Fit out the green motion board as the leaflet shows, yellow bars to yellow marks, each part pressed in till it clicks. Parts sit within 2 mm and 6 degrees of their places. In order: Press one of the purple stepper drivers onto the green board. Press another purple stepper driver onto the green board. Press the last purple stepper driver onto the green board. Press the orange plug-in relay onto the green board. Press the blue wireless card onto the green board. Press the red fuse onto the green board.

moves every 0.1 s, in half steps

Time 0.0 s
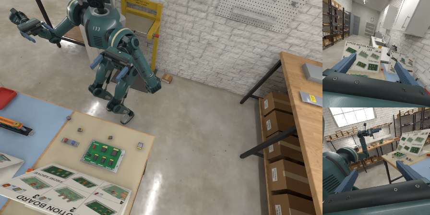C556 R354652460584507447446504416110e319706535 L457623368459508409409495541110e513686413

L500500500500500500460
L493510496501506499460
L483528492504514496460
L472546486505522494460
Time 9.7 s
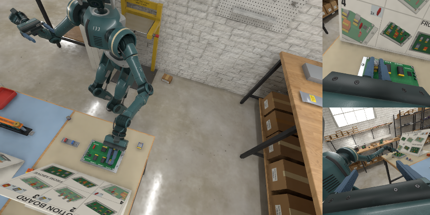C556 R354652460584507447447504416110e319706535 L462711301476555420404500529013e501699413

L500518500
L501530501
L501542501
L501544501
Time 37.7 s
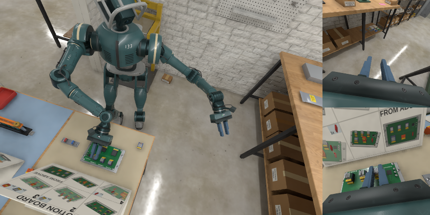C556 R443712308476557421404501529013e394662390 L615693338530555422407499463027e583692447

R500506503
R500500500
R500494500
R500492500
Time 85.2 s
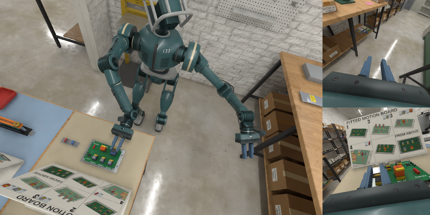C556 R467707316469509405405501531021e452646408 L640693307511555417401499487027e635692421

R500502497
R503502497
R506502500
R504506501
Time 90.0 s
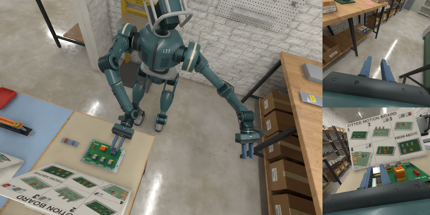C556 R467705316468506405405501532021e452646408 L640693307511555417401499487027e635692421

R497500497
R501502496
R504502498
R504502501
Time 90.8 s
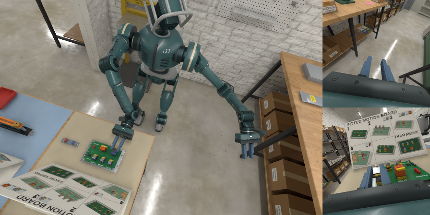C556 R467707316468506405405501532021e453647408 L640693307511555417401499487027e635692421

R499504501501502499500
R499502501
hold
hold
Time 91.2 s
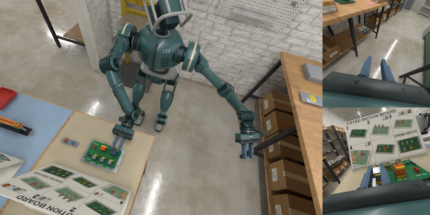C556 R467708316468507406405502533021e453647408 L640693307511555417401499487027e635692421

R500476497
R498456496e486472506
R497460497e480478506
R499478499e486492503
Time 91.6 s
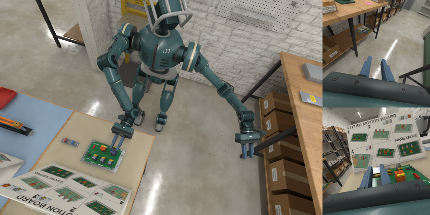C556 R467702316468507406405502533021e451643409 L640693307511555417401499487027e635693421

Re493498502
R503494500
R501498501
hold
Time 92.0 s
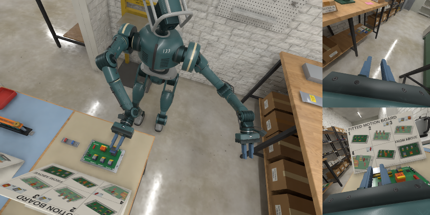C556 R467700316468507406405502532021e450643409 L640693307511555417401499487027e635693421

hold
hold
R497516500497498503500
R497526500499498504500
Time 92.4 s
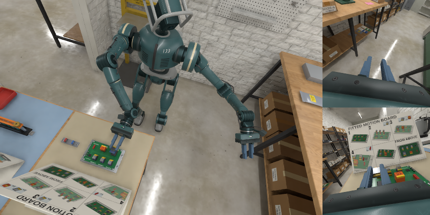C556 R467702316468506405405501532021e451643409 L640693307511555417401499487027e635693421

R500518500
hold
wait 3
R501500499
R504502498
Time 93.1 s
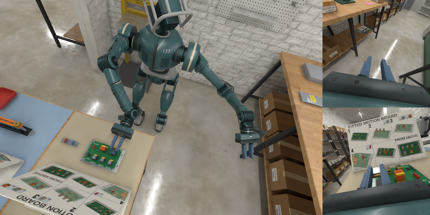C556 R467703316468506405405500532021e452645408 L640693307511555417401499487027e635693421

R504502501
R503502506
R500500506
R496500504
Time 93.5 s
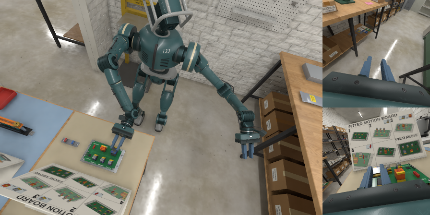C556 R467704316468506405405500532021e452645408 L640693307511555417401499487027e635693421

R492500500
R491500498
R497500494
R501500493
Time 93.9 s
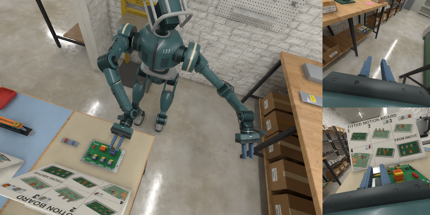C556 R466703316468506405405500532021e451644408 L640693307511555417401499487027e635693421

R507502495
R508502500
R506500503
R502500504
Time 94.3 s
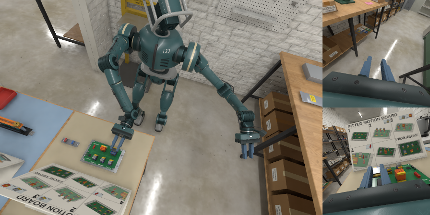C556 R467704316468506405405500532021e452645408 L640693307511555417401499487027e635693421

R499500504
R497500503
R494500500
R496500499
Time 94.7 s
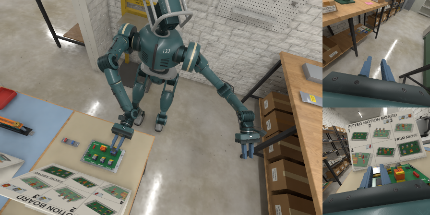C556 R467704316468506405405500532021e452645408 L640693307511555417401499487027e635693421

R497500497
R500500497
R504502498
R506502500
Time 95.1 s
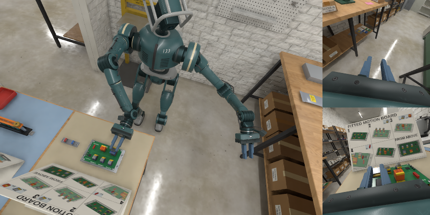C556 R467704316468506405405500532021e452645408 L640693307511555417401499487027e635693421

R503506503
R500510503
R500510500
R500506500
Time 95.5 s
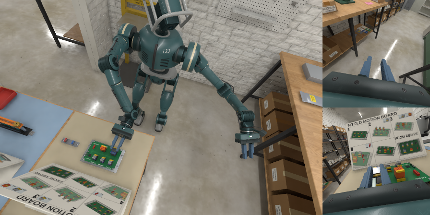C556 R467706316468506405405500532021e453646408 L640693307511555417401499487027e635693421

hold
hold
R500502500
hold
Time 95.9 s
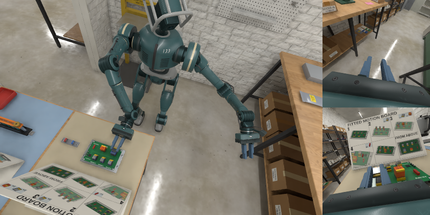C556 R467706316468506405405500532021e453646408 L640693307511555417401499487027e635693421

R500496500
R499476499
R498456496500502500500
R498460496e483480506
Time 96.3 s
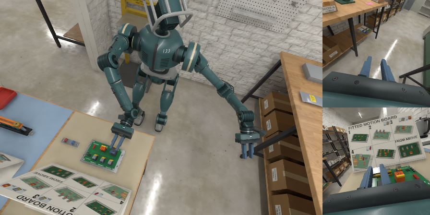C556 R467700316468506406405500532021e452643408 L640693307511555417401499487027e635693421

R499478499e482492505
R497492500
hold
R503498500
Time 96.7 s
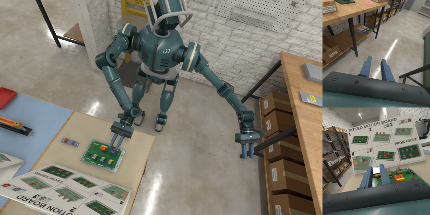C556 R467698316468506406405500532021e450642409 L640693307511555417401499487027e635693421

hold
hold
hold
R499516499513498495500
R497534497524498492500e480500504
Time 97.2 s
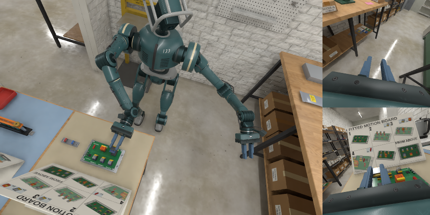C556 R467700315468509406405500532021e449642409 L640693307511555417401499487027e635693421

R496540496529498489500e468508506
R496542496529498489500
R497534497524498492500
R500524500518498495500e485508502
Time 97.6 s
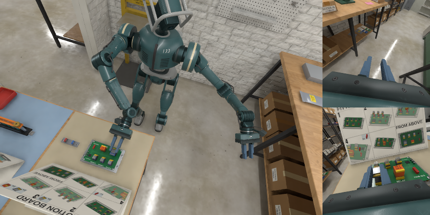C556 R466708315471530409405501530021e445643410 L640693307511555417401499487027e635693421

R499512501511498497500e482510502
R497506500e487508502
Re494506500
hold
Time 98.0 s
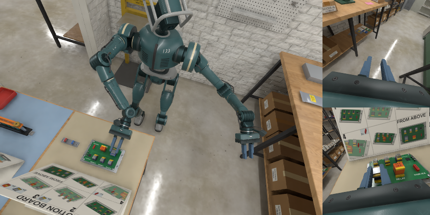C556 R466709315473535410404501529021e442645410 L640693307511555417401499487027e635693421

hold
hold
R500506500
R499510499
R500512500
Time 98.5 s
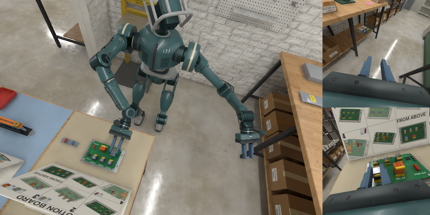C556 R466710315473535410404501529021e442646410 L640693307511555417401499487027e635692421

R500510500
R499508501
R496508502
R497508500
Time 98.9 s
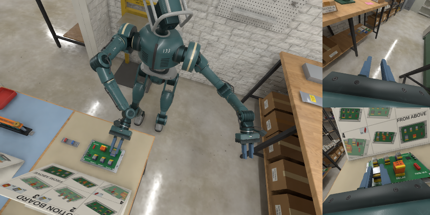C556 R466711315473534410404501529021e442647410 L640693307511555417401499487027e635692421

R499508499
R501508499
R504508498
R504508501
R506508503
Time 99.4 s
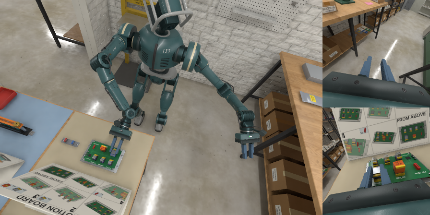C556 R466711315472534410405501530021e442647410 L640693307511555417401499487027e635692421

R504508504
R502510504
R499510504
R496510502
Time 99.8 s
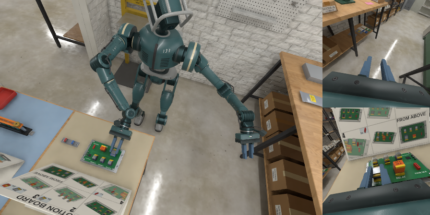C556 R466711315473534410404501529021e442647410 L640693307511555417401499487027e635692421

R499514501
R501522501
R503532503
R504540504
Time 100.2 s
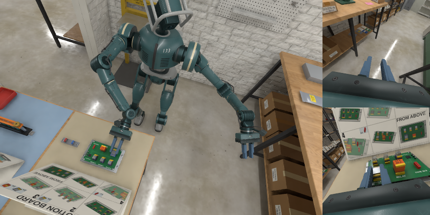C556 R466712315472532409405501530021e442649410 L640693307511555417401499487027e635692421

R503538506
R504536504
R503524503e504500498
R500510500e503490500
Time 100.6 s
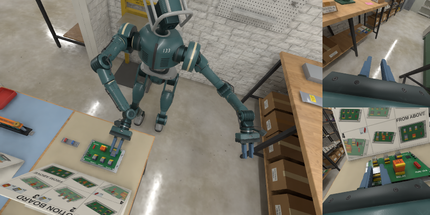C556 R466712315472533410405501530021e442649410 L640693307511555417401499487027e635692421

R500502497e501488501
R500498497
R500496497
hold
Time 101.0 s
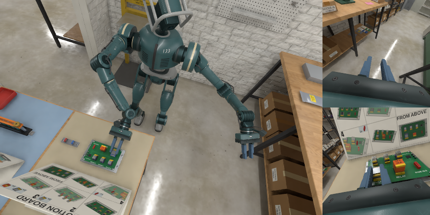C556 R466712315473535411405501530021e442647410 L640693307511555417401499487027e635693421

hold
R499496499497500500514
hold
hold
R500502500
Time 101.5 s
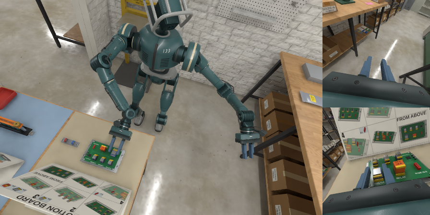C556 R466712314473534410405501530034e442647410 L640693307511555417401499487027e635692421

hold
hold
hold
hold
R499474501503500500507
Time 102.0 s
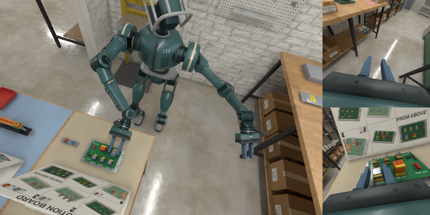C556 R466712315473535410404501530035e442647410 L640693307511555417401499487027e635693421

R492448503
R469430507507502498500
R447430514513504495500e441450535
R427432517517504494500e431452543
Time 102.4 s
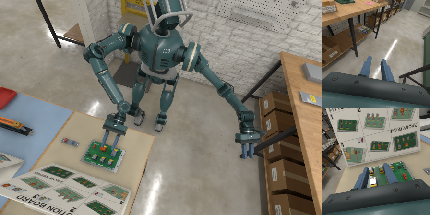C556 R458697316472541413405501531042e435638414 L640693307511555417401499487027e635692421

R416446523520502494500e426464548
R409460525520502494500e426476551
R404474528517502494500e423496554
R401490528513500495500e429504554
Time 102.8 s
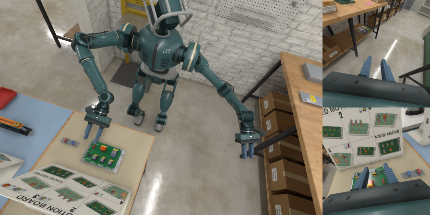C556 R438689322474553419405502532042e419632425 L640693307511555417401499487027e635693421

R399506530511498497500e430516555
R401518531507498498500e434526554
R402530532503498500500
R407540534
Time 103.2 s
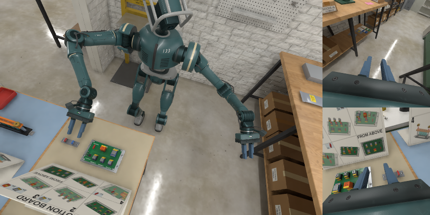C556 R420692328476556421405502531042e405637437 L640693307511555417401499487027e635693421

R412546533500498503500
R422548532499498504500e459544544
R435542527497498503500
R455536516499498501500
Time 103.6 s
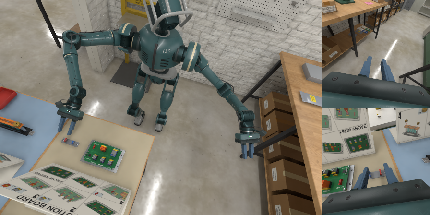C556 R402702335476555420404500529042e397645446 L640693307511555417401499487027e635692421

R476528508
R492518503
R499508501
hold
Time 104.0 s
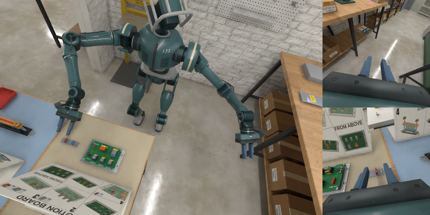C556 R400706336476555420404500529042e396648448 L640693307511555417401499487027e635692421

hold
hold
R502516489500500500485
R503532479499502499500
R500540476
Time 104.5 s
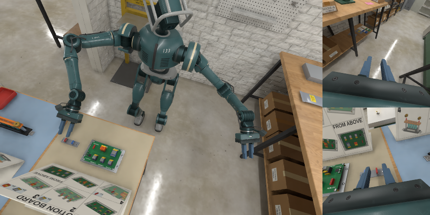C556 R400709333476555420404500529028e397650445 L640693307511555417401499487027e635692421

R499536480
R498528487
R501520493
R500512497
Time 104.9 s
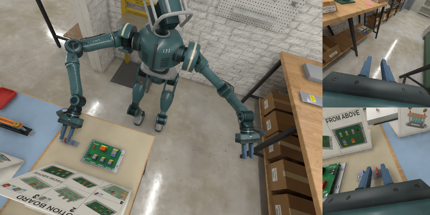C556 R400715330475555420405500530027e398655441 L640693307511555417401499487027e635692421

R499506499
hold
hold
hold
R500500500500500500473
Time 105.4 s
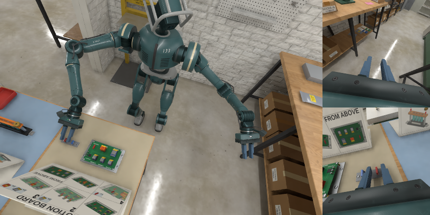C556 R400716330475554420405501530027e399655441 L640693307511555417401499487027e635692421

hold
hold
hold
hold
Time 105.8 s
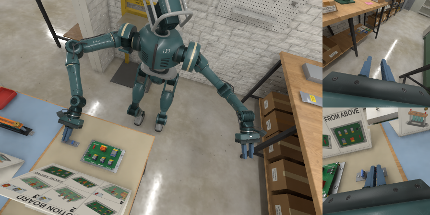C556 R400716330475554420405501530004e399655441 L640693307511555417401499487027e635692421

hold
R500486500e501486499
R503460500e500468503
R520444494e504464498
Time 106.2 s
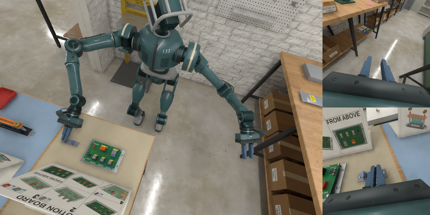C556 R400712330475554420405501530004e399652441 L640693306511555417401499487027e635692421

R545444487e512468487
R571462479e523478472
R592480473e532490459
R601496476e539500452
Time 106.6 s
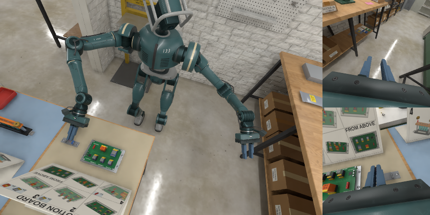C556 R414704326475555420404500530004e403647436 L640693307511555417401499486027e635693421

R605500480e542502452
R599502487e541502456
R586506492499498501500e537504463
R561516493e530510470
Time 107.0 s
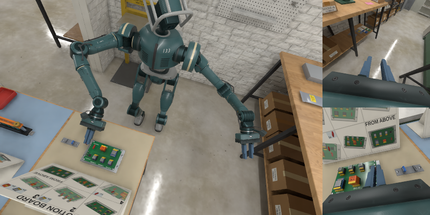C556 R434704323475554420404500529004e411648427 L640693307511555417401499486027e635692421

R532526497
R511524500
R501514501
R500504500
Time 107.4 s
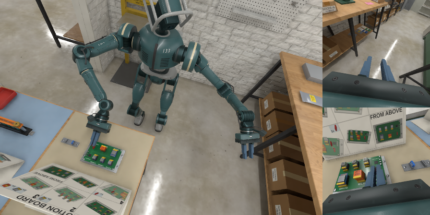C556 R439709323476554420404500529004e413650425 L640693307511555417401499487027e635692421

hold
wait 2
R500506497
R501510496501502499500
R501512496
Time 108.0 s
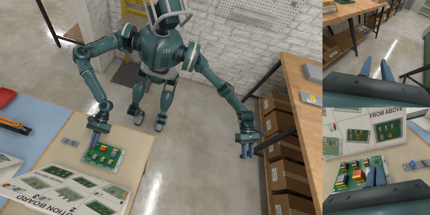C556 R439710322475555420404500530004e414651424 L640693307511555417401499487027e635692421

R501508499
R499506501
R496506502
R496506499
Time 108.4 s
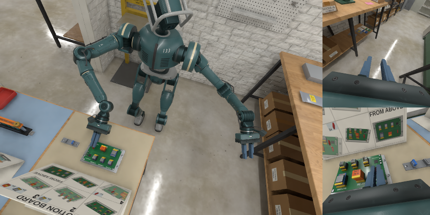C556 R439711322476555420404501530004e414652424 L640693307511555417401499487027e635692421

R497504497
R501504499
R504504498
R504506501
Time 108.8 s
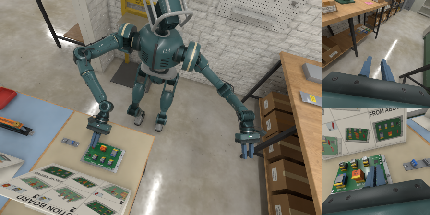C556 R439711322475555420405500530004e414652424 L640693307511555417401499487027e635692421

R506506503
R503506506
R500506506
R497506503
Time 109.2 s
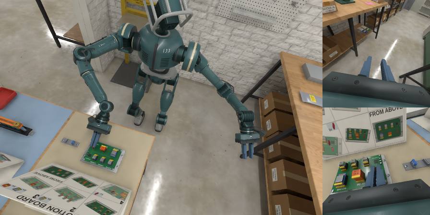C556 R439711322475554420405500530004e414652424 L640693307511555417401499487027e635692421

R496508502
R499514501
R501520501
R503530503
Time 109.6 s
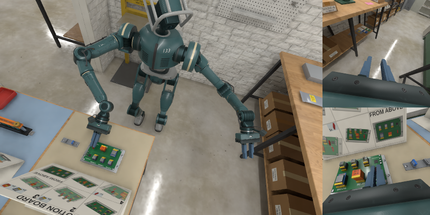C556 R439711322475554419405500530004e414653424 L640693307511555417401499487027e635692421

R503540506
R503536506
R503530506e506498497
R502518504e503490500
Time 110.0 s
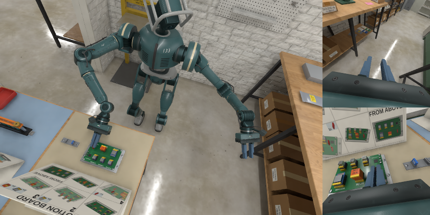C556 R439712322474552419405500530004e415654424 L640693307511555417401499487027e635693421

R501506501
R500498500
R500492500
hold
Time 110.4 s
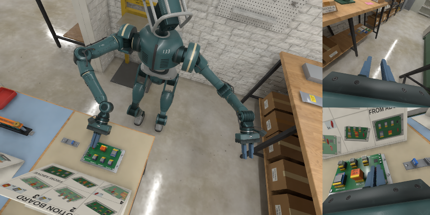C556 R439712322475555420405500530004e415652424 L640693306511555417401499487027e635693420

hold
hold
R500494500499500501514
R500496500
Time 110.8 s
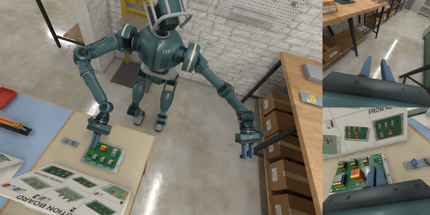C556 R439712322475555420405500530008e415652424 L640693306511555417401499487027e635693420

hold
hold
hold
hold
R500502500
